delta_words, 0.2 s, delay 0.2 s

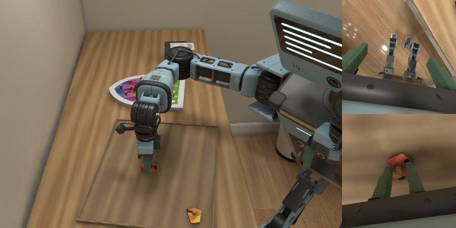R -83 883 906, 0 100 0, 3 0 100, 27. L 353 626 592, 0 100 0, -66 0 76, 110. Base. Camera 915, 0 60 80, 100 1 0

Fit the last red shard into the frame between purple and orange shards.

R right 0 close 20
